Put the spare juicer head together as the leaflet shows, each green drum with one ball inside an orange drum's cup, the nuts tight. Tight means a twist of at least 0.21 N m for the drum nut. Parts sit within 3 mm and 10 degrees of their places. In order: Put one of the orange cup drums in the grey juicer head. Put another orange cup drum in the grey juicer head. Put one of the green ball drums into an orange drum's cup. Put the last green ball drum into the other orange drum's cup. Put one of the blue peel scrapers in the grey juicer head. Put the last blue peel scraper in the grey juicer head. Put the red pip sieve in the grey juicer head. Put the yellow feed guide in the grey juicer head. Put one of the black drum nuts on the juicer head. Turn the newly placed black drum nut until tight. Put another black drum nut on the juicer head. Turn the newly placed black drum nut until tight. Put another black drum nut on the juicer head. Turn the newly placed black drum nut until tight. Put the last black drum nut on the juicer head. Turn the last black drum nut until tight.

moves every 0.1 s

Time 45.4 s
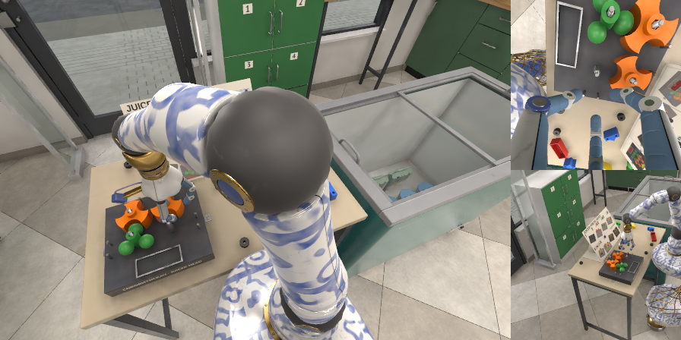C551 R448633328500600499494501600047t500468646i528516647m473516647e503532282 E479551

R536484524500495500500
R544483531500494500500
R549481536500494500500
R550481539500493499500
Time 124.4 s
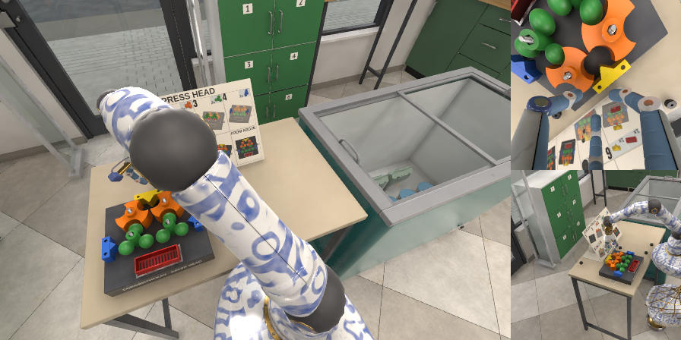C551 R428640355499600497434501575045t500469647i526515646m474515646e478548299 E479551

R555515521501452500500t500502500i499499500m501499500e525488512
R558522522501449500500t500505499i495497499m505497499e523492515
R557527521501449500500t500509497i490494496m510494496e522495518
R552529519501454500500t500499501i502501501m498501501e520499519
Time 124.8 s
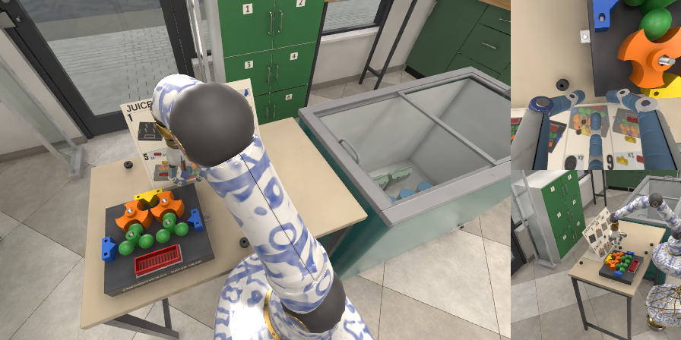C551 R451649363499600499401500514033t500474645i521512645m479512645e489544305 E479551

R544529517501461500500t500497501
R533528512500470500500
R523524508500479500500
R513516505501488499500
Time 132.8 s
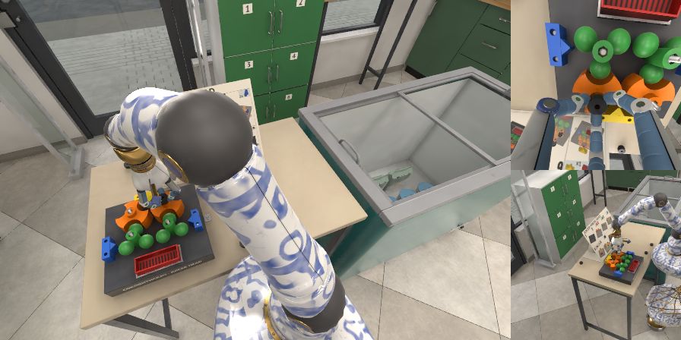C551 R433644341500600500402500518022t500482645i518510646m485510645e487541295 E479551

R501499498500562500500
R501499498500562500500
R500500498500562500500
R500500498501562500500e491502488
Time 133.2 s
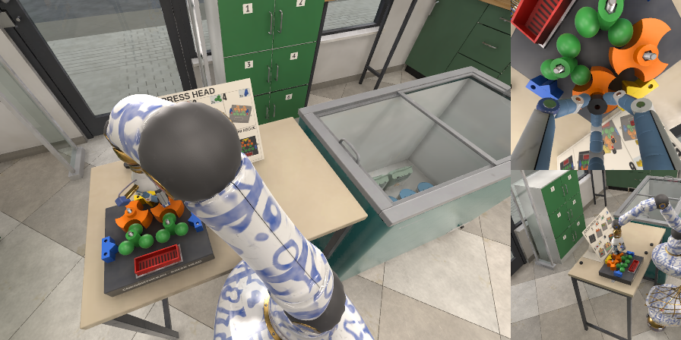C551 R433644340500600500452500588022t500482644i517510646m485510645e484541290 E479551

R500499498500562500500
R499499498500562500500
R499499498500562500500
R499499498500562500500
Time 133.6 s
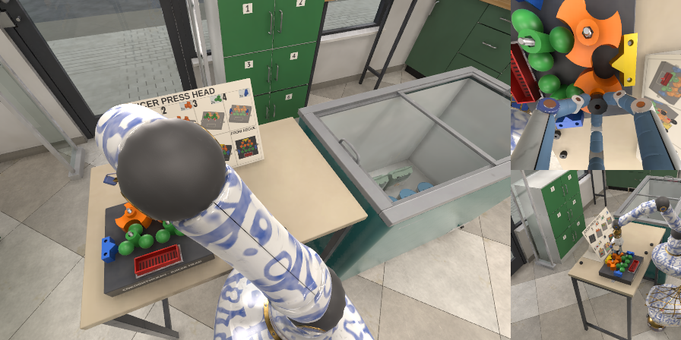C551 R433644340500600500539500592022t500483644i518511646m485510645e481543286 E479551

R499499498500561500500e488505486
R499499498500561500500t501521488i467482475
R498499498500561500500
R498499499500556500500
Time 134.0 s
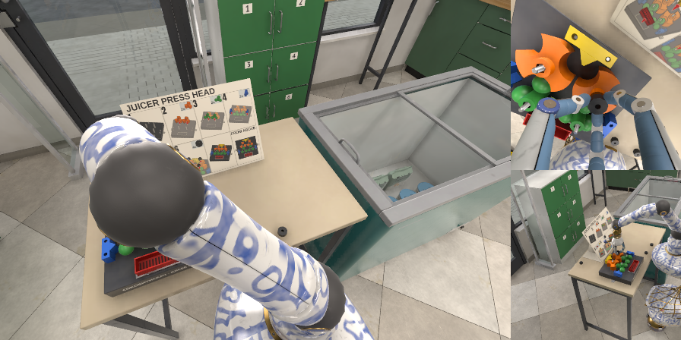C551 R433644340500600500596500529022t500483644i519510646m486511645e476545280 E479551

R499499499500549500500t501516492i473486483m523488486
R499499498500535500500t500506498i490495496m508495496
R499499498500521500500t500499500i500501500m499500500
R499499498500502500500t500499500i500501500m499501500
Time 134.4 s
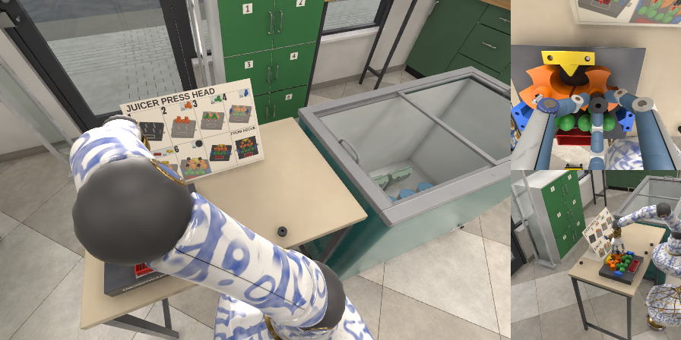C551 R432644340500600500599500486024t500482645i521510646m486511645e473547277 E479551

R500500499500485500500t500498499i500501499m498501500
R501500500500466500500t500498500i499501499m498501500
R501501500500451500500t500494500i502501499m494503500
R502500500499442500500t500494501i503502500m493502501e510494511
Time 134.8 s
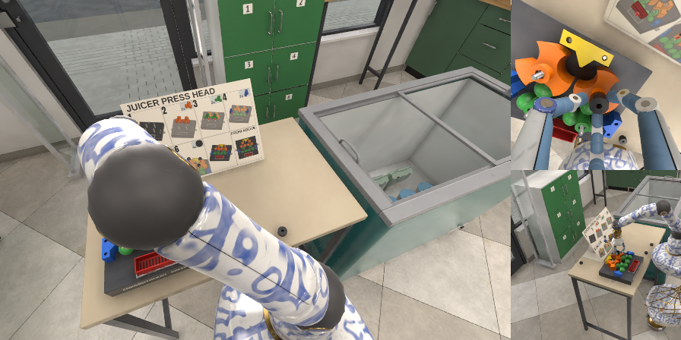C551 R433644340500600500592500538032t500478645i523514646m481513646e476545280 E479551

R502500500500438500500t500494501i504501500m493502501
R501500501500438500500t500496502i502501501
R501499501500439500500t500497501
R501499502500439500500i499500500
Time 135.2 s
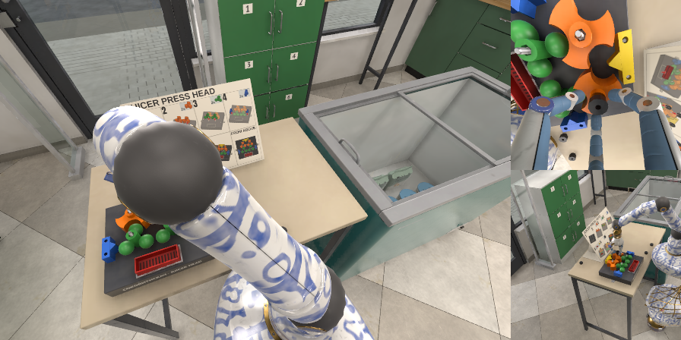C551 R433644340500600500528500596041t500472646i526515647m476515646e480543285 E479551

R501500501500438500500m499500500
R501500501500438500500
R501500501500438499500
R500500501500438499500
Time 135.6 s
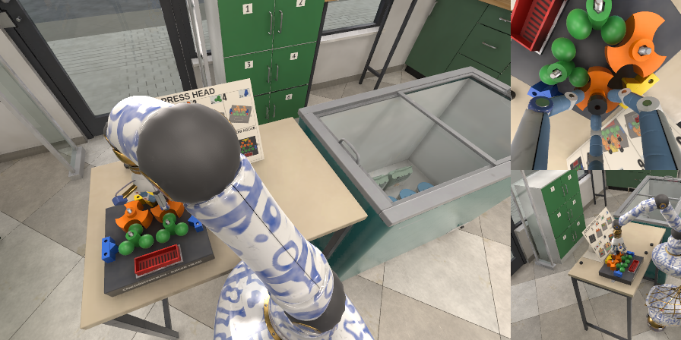C551 R433644340500600501443500582041t500472646i525515646m475515647e484541290 E479551

R499500501499438500500e505500508
R500499501499438500500
R500500501500439500500
R500500500500438500500
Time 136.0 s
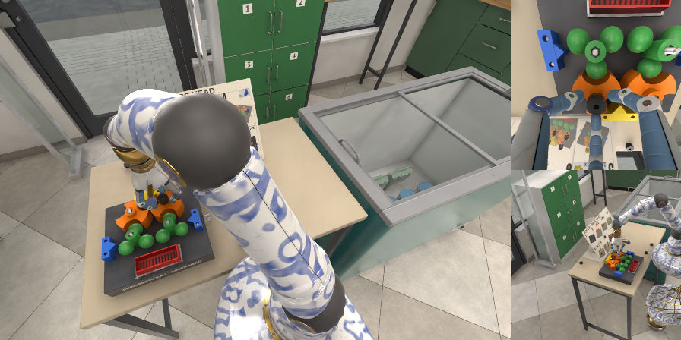C551 R433644341499600500400499506041t500472646i525515646m475515647e487541294 E479551

R500500500500438499500
R500500500500438499500
R500500500500437500500
R500500500500438500500
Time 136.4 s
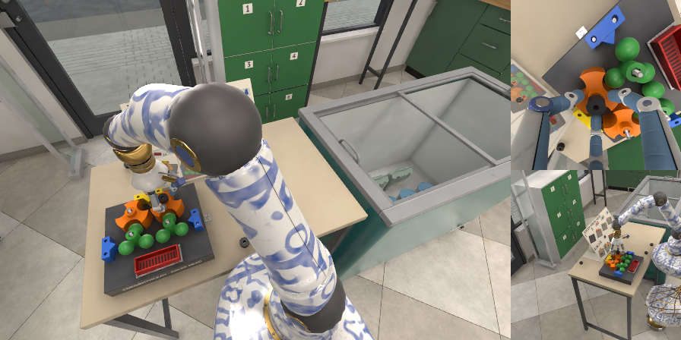C551 R433644341500600500433500426041t500472646i525515646m475515647e490541298 E479551

R500500500500439500500t500502500i498499500m502498500
R500500500500441499500t500508500i493496500m507496500e504500507
R500500500500444499500t500502499i497498499m503498499
R500500500500458500500t500512495i485491493m515491493
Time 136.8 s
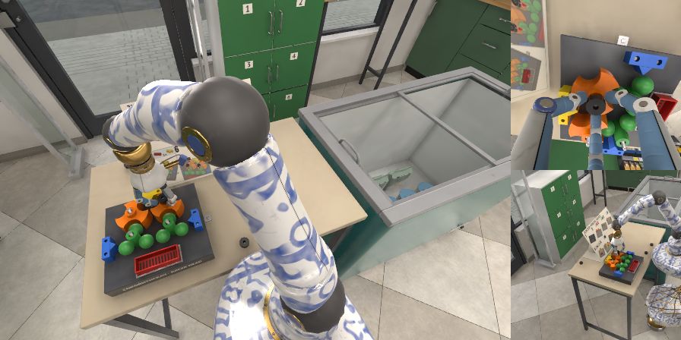C551 R433644340500600500500500400032t500477646i521512646m479512646e492541301 E479551

R501500500499473500500t500502500i498498500m503498500
R501500500499494500500i502501502m498501502
R500499500500514500500t500502499i495496498m508497497
R500500500501534500500t500515492i480488487m523488486
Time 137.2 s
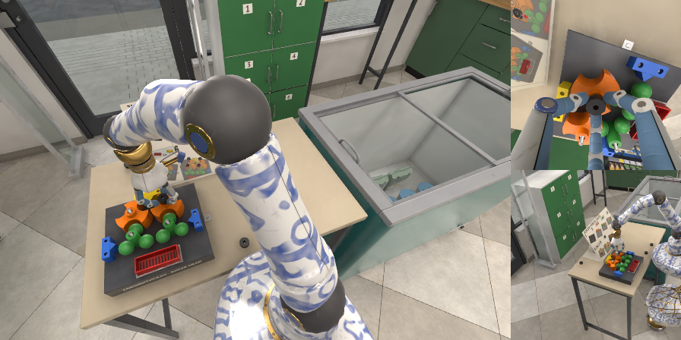C551 R433644340500600500508500400026t500479645i518510645m482511646e492541302 E479551

R500500500500549500500t500523487i470482478m531482477
R501499500500558501500t500525486i469483477m531481476
R501498500500561501500m530482477e493499488
R501498499500562500500
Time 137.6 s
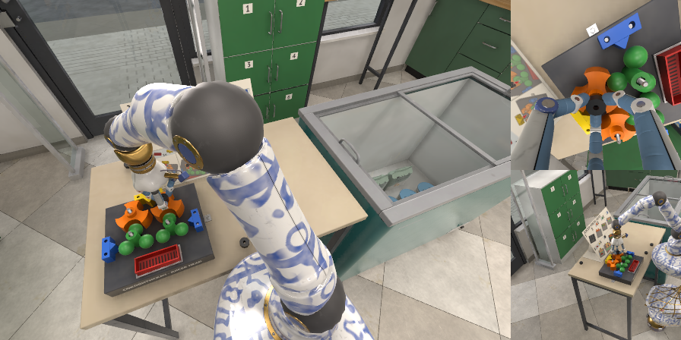C551 R433644340499600500432499427022t500481644i516509644m483509644e490541298 E479551

R500498499500562500500t500523486
R500498499500562500500
R501498499500562500500
R500498499500562500500
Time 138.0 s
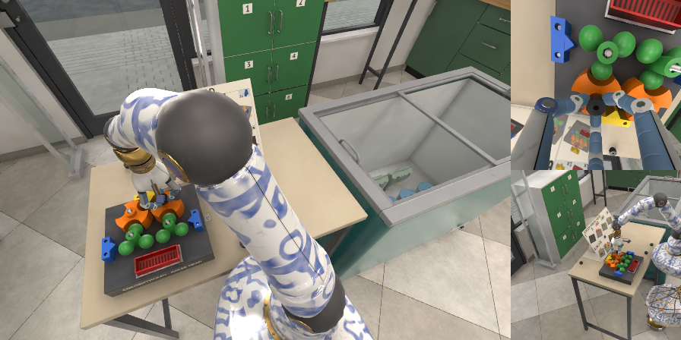C551 R433645340500600500400500507022t500481644i516509644m483509644e487541295 E479551

R500498499501562500500
R500498499501562500500e492501488
R500498499500562501500
R500498499500561501500
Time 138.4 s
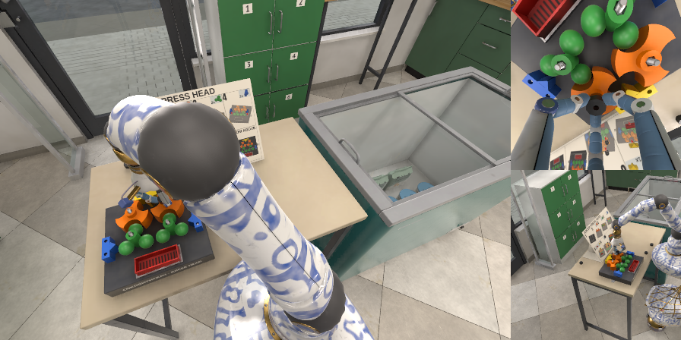C551 R433645340500600500435500576022t500481644i516509644m483509645e484542291 E479551

R500498499500561500500
R499498499500562500500
R499498499500562500500e490503487
R499498499500562500500
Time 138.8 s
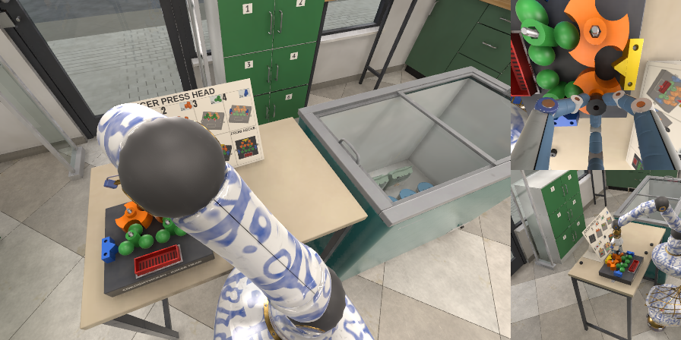C551 R433645340500600500529500596022t500482644i516510644m483509645e480543287 E479551

R499498499500562500500
R499498499501562500500
R499498499501562500500
R499497499500560500500e489507486
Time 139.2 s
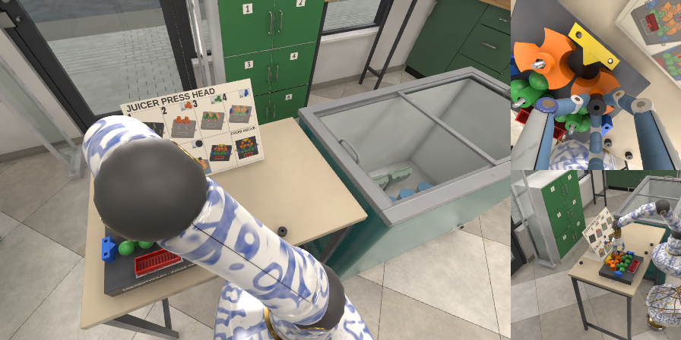C551 R433645341500600500588500547022t500482644i517510644m484510645e476545282 E479551

R499497499500555501500t500517491i476485484m524486485
R499498499500542500500t500506497i491495496m508495496
R500498499500528500500t500499500i499500500m499500500
R500498499500514500500t500499500i500501500
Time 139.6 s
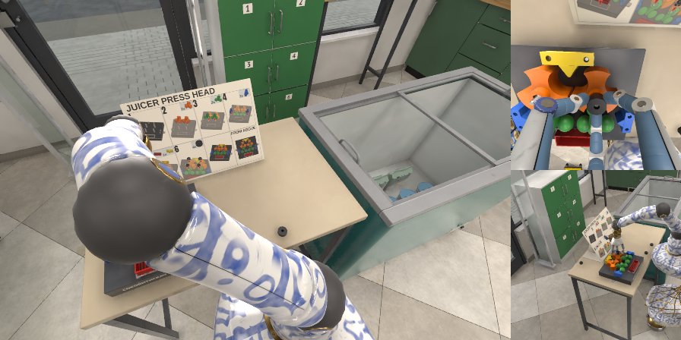C551 R433644341500600500599500484025t500480644i519510646m483511645e473547278 E479551

Rt500498500i500501500m498500500
R500499499t500498500i500501499m498501500
Rt500497500i500501499m497502500
Rt500499500i500501499m498501500
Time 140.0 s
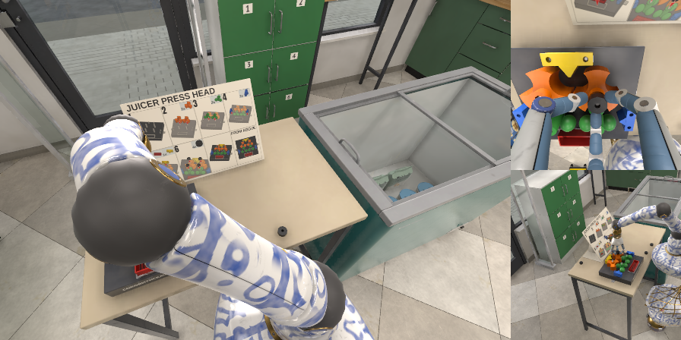C551 R433644340500600500598500482030t500477644i521512645m481511645e473547277 E479551

Ri499501499
R500500500500495500500i499501499
R500500500500487500500
R501500501500474500500i499500499
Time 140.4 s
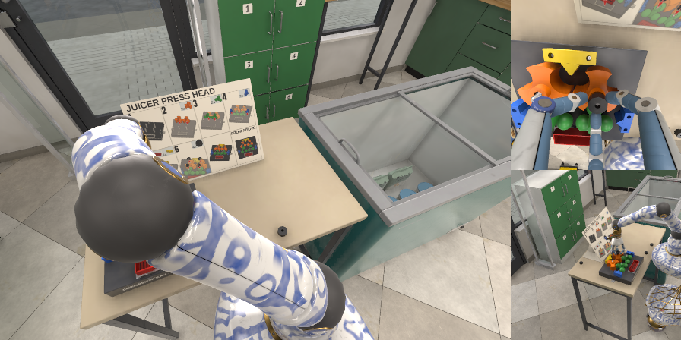C551 R433644340500600500600500491031t500478644i521513645m480511645e473547278 E479551

R501500501500458500500
R501500501500446500500
R500499500500441500500t500499500i501500500m498501500
R500499500500439500500i501500501e509495510
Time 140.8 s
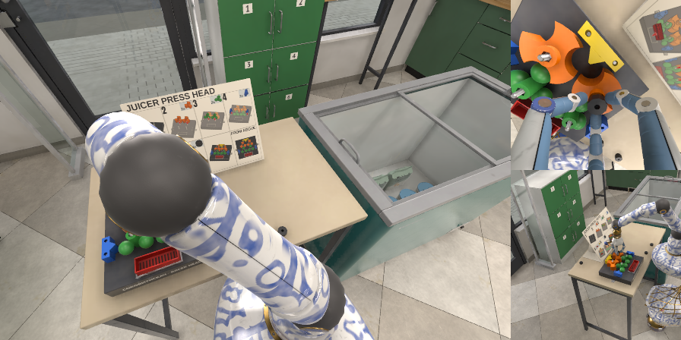C551 R433644340500600500575500567031t500477644i520513644m479512645e477544283 E479551

R500500500500438500500t500497501i502501502m497502501
R501500500500438500500t500496502i503501502m497502501
R501500501500438500500t500496502i503501501
R501500501500439500500t500497501m498501501
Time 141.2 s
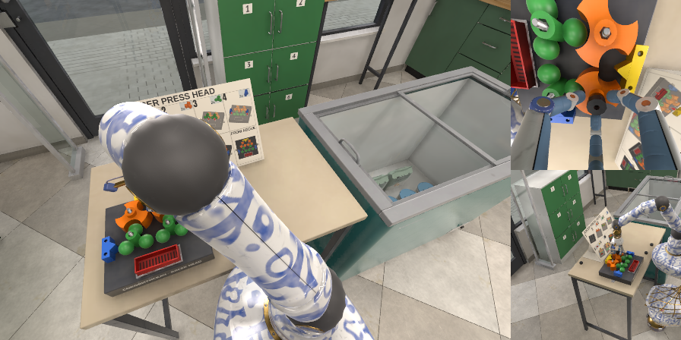C551 R433644340500600500505500600038t500474646i523514646m477514646e481542287 E479551

R500500500500439500500
R500499500500438499500
R500499500500438499500t500499500
R500500500500438500500
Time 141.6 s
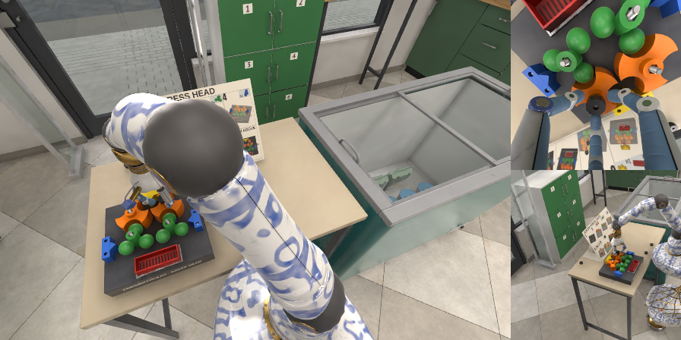C551 R433644340500600500419500558041t500472646i524514646m475514647e485541292 E479551

R501500500499438500500e505499507
R501500501500438500500
R500500500500438499500
R500500500500438499500
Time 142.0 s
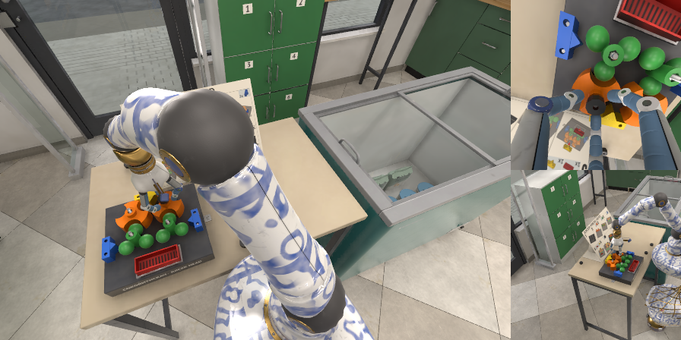C551 R433644340500600500401500484041t500471646i524514646m475514647e488541295 E479551

R500500500500438500500
R500500501499439500500
R501500500499438499500
R500500500500439499500t500505500i496498500m505497500
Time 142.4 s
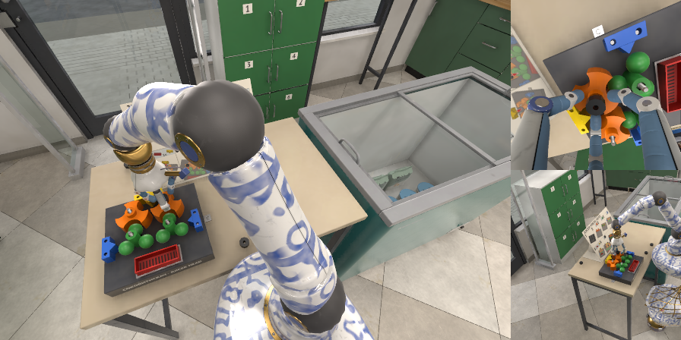C551 R433644340500600500461500408041t500472646i524514646m475514647e490541299 E479551

R500500500500440500500t500510500i492495500m509495500
R500500500500450500500t500506498i492495497m509495497
R501500500500465500500t500501500i500500501m501499500
Rt500499501i501501501m500501500
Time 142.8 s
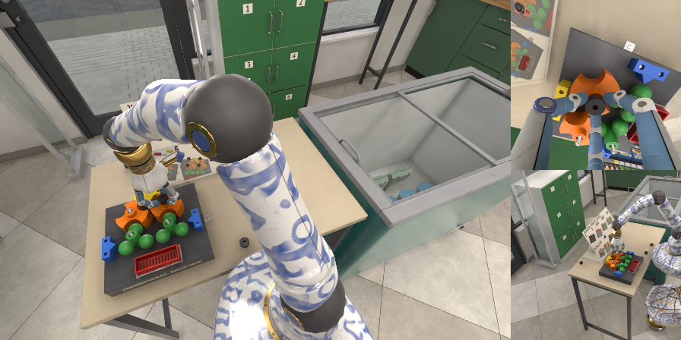C551 R433644340500600500522500402028t500477646i519511646m481511646e493541302 E479551

R501499501500504500500t500511496i487492494m514492493
R500500501500524500500t500523489i473484483m528484482e495500494
R500500500500543501500t500525486i471483479m531482478
R500499500500555501500t500520489i476486484m526483482
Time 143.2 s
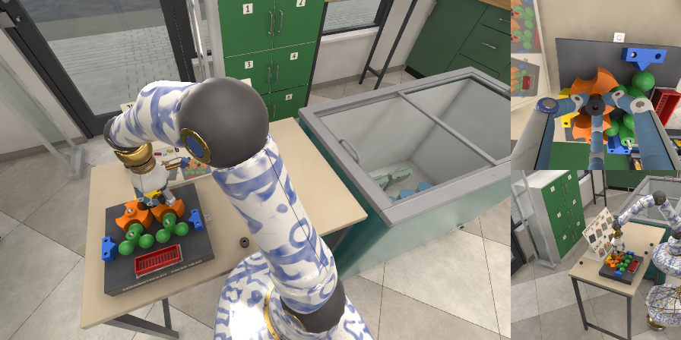C551 R433644340500600500491500400022t500481645i516509645m485511645e492541300 E479551

R500499500500560500500t500522487i473485481m527481480
R500499500500561500500t500525486i470484479m529479477
R500499500500562500500t500526485i469483477m530478475
R500498500500562500500i468483476
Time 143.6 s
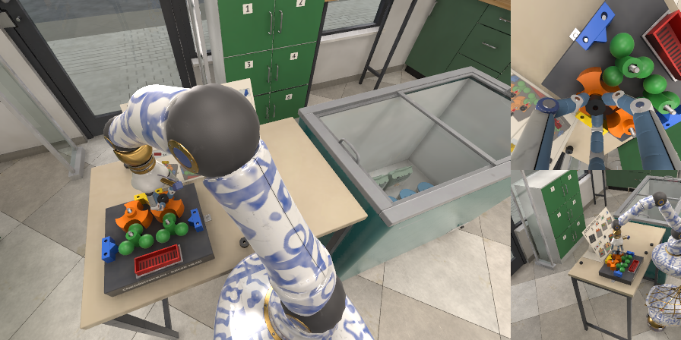C551 R433645340500600500412500453022t500481645i516509645m485511645e489541297 E479551

R500498500500563500500m530477475e492500488
R501498500501562500500i469483477
R501498500501562500500
R501498500500562501500
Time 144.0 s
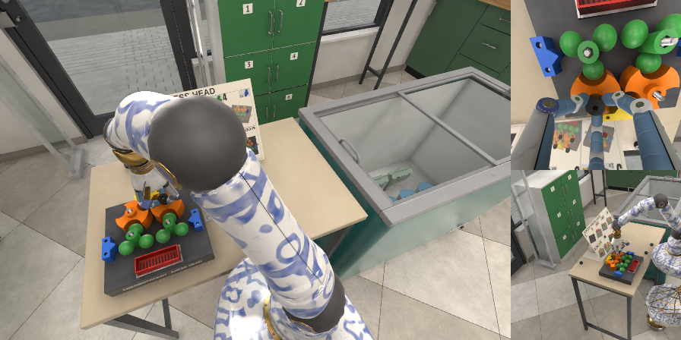C551 R433645340500600500408500540022t500481645i516509645m485511645e486541293 E479551

R501498499500562501500
R500498499500562500500
R500498499500562500500
R501498499500562500500e491503487
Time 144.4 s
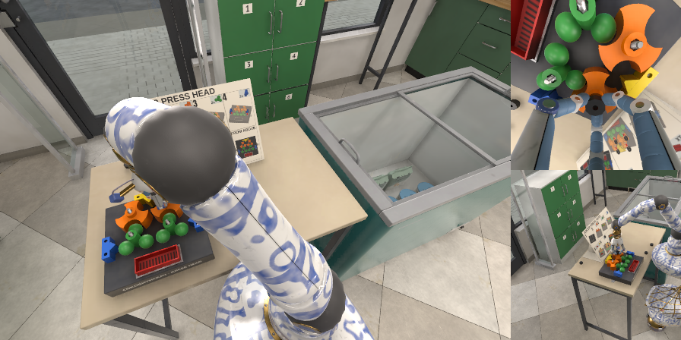C551 R433645340500600500473500596022t500481645i516510645m485511645e483542290 E479551

R501498499500562500500t500525485i470483478m529477475
R500498498500562500500
R500498498500562500500
R500498498500562500500
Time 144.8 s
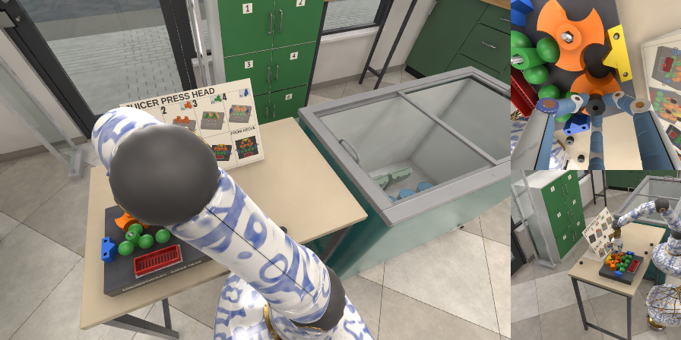C551 R433645341500600500558500581022t500481645i516510645m484511645e479544285 E479551

R500498498500562500500
R499498497500561500500e488506485
R499498497500559500500
R499498497500550500500t500513494i483491491m516487490
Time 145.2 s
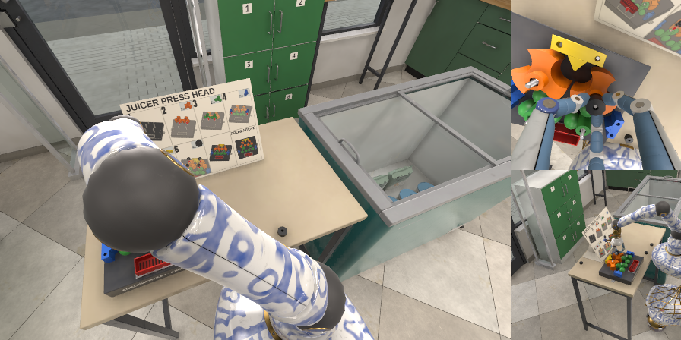C551 R433645341500600500600500509022t500481645i516510645m485511645e474546280 E479551

R499498498500536500500t500499500i499500500m500499500
R499498498500516500500i500501500m499500500
R499498498500496500500t500499500i500501500m498500500
R499499499500475500500t500498500i500500499m498500500
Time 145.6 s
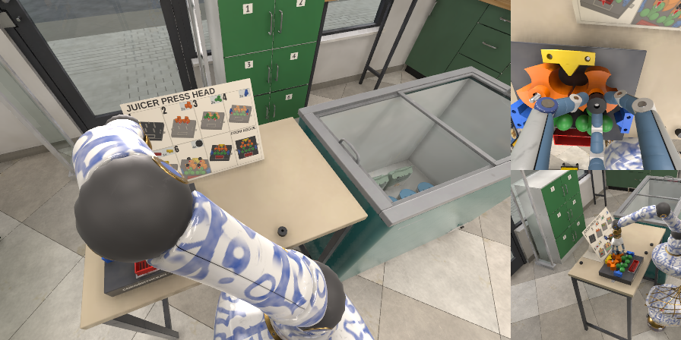C551 R433644341500600500600500494027t500479645i519512647m483512646e473547278 E479551

R500500499500457500500t500497500i500500499m498501500
R500500500500446500500t500494500i504500499m494503500
R500500500500440500500t500495501i505501500
R501500500500438500500t500496501i506502500m495502500
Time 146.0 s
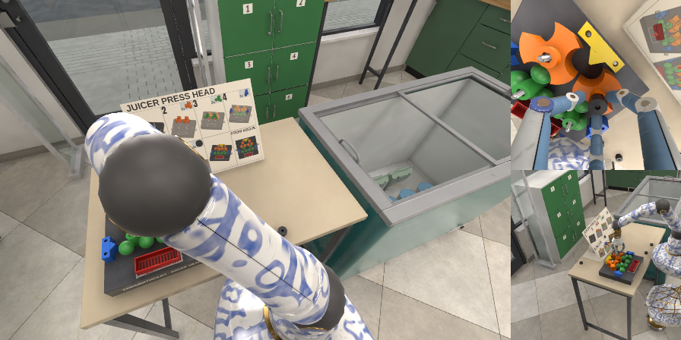C551 R433644340500600500575500566037t500474646i523513646m478514646e477544283 E479551

R501500500500438500500t500497501i503501501m497500501e509495510
R501500501500438500500
R500500501500438500500
R501499501500438500500m499500500
